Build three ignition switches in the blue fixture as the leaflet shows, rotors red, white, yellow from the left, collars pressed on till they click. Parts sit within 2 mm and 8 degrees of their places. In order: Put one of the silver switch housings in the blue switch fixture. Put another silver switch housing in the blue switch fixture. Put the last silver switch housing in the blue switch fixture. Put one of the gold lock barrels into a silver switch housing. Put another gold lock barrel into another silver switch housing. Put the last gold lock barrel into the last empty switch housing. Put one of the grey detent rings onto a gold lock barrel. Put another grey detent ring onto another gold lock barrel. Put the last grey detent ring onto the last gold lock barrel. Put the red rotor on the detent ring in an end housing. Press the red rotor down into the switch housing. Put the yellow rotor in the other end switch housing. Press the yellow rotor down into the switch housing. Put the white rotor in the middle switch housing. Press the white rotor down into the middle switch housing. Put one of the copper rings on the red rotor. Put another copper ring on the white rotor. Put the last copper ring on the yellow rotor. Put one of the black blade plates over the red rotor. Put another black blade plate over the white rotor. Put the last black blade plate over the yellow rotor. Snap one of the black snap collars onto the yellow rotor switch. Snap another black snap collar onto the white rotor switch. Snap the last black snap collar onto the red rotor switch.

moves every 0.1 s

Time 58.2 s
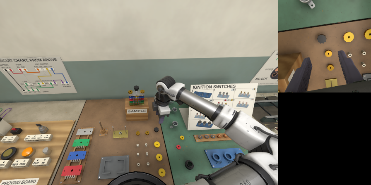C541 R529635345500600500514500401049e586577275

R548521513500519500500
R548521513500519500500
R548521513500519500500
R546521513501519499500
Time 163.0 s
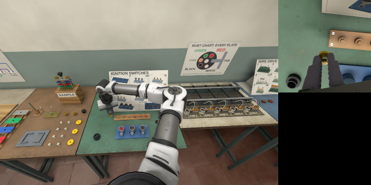C541 R457655366500600500593500537012e536581330

R554500481499502499500
R554500480500503499500
R554499480
R554499480499502500500
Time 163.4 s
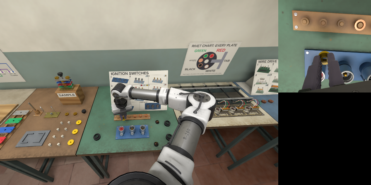C541 R476655359500600501594500534012e556579318

R554499481499502500500
R554499481
R552499481500502499500
R543500484
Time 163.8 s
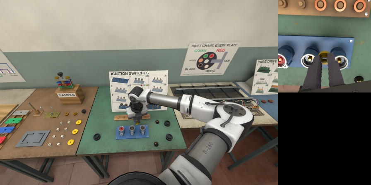C541 R500654350500600500595500531012e572576302

R532500488500502500500
R517500493
R507500498
hold
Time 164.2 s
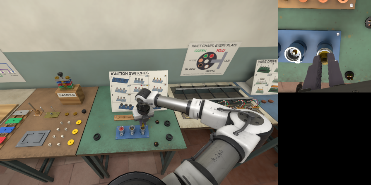C541 R506654348500600500595500530012e577575294

hold
hold
R500503496500502500500
R500507493500503500500
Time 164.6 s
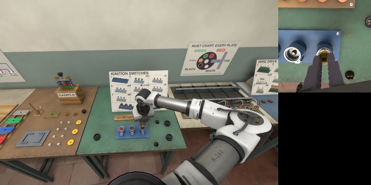C541 R506655347500600500596500528012e577575294

R501509494
R500509498
R500508500
R500507500
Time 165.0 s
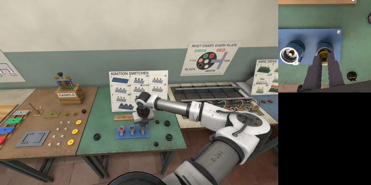C541 R507658346500600500596500527012e578577294

R500506500
R500505500
hold
R500501500
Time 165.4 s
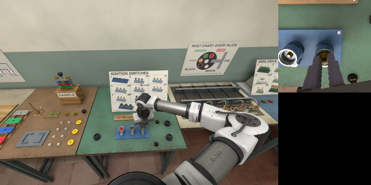C541 R507660346500600500596500527012e578578294

hold
hold
R500500500500500500510
R500500500500500500509
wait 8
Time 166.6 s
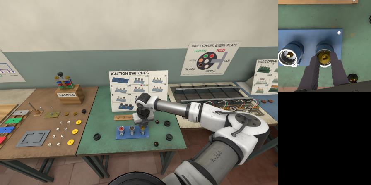C541 R507660346500600500596500527021e578578294

R495499499
R490498498
R489499497
R492501498e496505505
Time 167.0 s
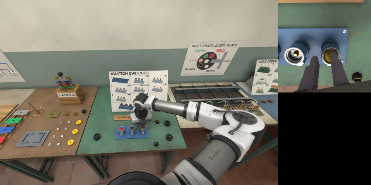C541 R503660345500600500596500527021e576577296

R496504499
R499505500
R500505500
R500506500
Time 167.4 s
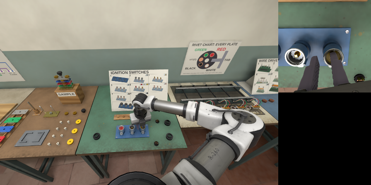C541 R503660345500600500596500527021e576577296

R500504500
hold
hold
R500497500
R500490500
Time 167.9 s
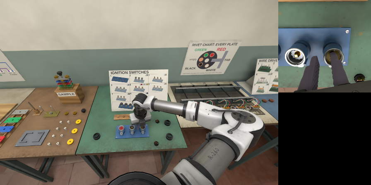C541 R503659345500600500596500527021e576577296

R503477502500501500500
R507465504500503500500
R511453506500505500500
R515446508499506500500
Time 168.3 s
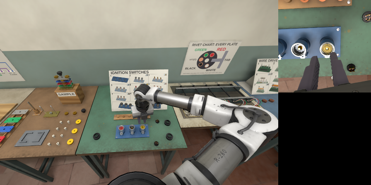C541 R506644347500600501597500523021e577570293

R516443510499506500500
R517443510500506500500
R516443510500506500500
R517442510500506500500
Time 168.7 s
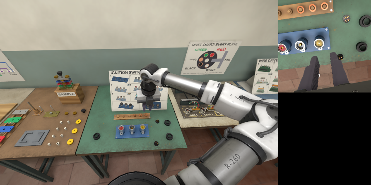C541 R513620351500600500599500514021e578559288

R516442510500506500500
R516444510500506500500
R514453508499505500500
R510465506499504500500
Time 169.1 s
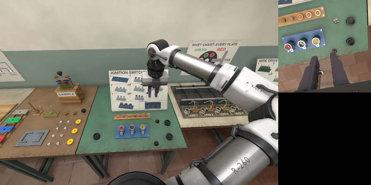C541 R519599355500600500600500507021e576550285

R505481503
hold
hold
hold
B502500500
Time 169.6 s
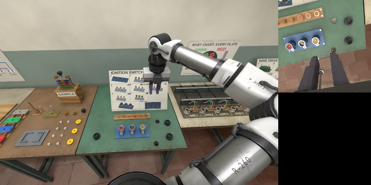C541 R520596355500600500600500505021e575548285

B510500500
B522501500
B534502500
R500502503500500500500 B545503500
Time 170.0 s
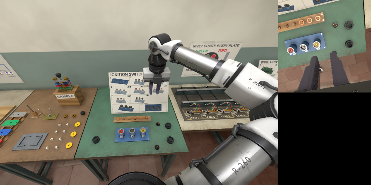C541 R520596355500600500600500505021e575548285

B553504500
B561504500
B566505500
B570505500
